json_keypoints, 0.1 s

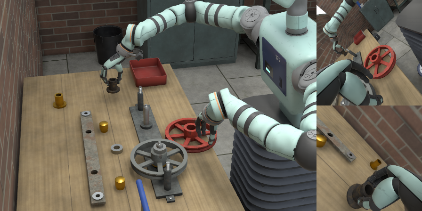R 605 -320 87, -1 3 -100, 100 0 -1, 23, tips 13 21 104, 18 57 106, 4 56 105. L 374 140 122, 0 0 -100, -19 98 0, 39, tips 13 -14 104, 18 -65 105, 3 -64 105. Base. Camera 761 1247 970, -18 -83 -53, -98 21 0
{"right": {"points": [606.7, -323.3, 206.7, 583.4, -320.2, 87.0, 626.8, -320.0, 86.4], "thumb": [12.8, 20.6, 104.2], "index": [18.4, 57.5, 105.5], "middle": [3.8, 55.6, 105.1]}, "left": {"points": [374.5, 140.0, 242.3, 368.9, 168.9, 122.3, 379.9, 111.4, 122.2], "thumb": [12.6, -13.5, 104.0], "index": [17.8, -64.9, 105.0], "middle": [3.3, -64.5, 105.3]}, "base": [0.0, 0.0, 0.000]}

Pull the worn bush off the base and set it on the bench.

{"right": {"points": [606.2, -323.1, 178.6, 590.9, -320.5, 58.8, 619.2, -320.4, 58.5], "thumb": [14.1, 38.3, 99.2], "index": [17.4, 44.1, 101.5], "middle": [4.2, 49.3, 102.4]}, "left": {"points": [374.2, 140.5, 242.4, 368.5, 169.4, 122.4, 379.6, 111.6, 122.4], "thumb": [12.5, -13.4, 104.0], "index": [17.9, -64.9, 105.0]}, "base": [0.1, 0.0, 0.000]}
